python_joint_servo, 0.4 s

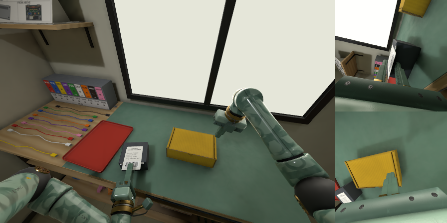R joints 64 12 -38 74 96 -130 85, 588 -107 147, 7 20 -98, -1 -98 -21, 0. L joints 45 42 -112 120 6 -151 85, 377 230 76, 96 29 -4, -4 -2 -100, 22. Torso joints 313. Base. Head 14 38. Camera 160 21 581, 76 19 -62, 24 -97 0
right.servo_j([1.112, 0.213, -0.669, 1.291, 1.670, -2.263, 1.486])
right.gripper.move(0.000)
left.servo_j([0.780, 0.738, -1.951, 2.095, 0.105, -2.631, 1.490])
left.gripper.move(0.022)
torso.move(0.313)
base.move(0.000, 0.000, 0.000)
head.move(0.245, 0.664)

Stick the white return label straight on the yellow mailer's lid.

left.servo_j([0.780, 0.737, -1.950, 2.095, 0.106, -2.632, 1.490])
left.gripper.move(0.000)
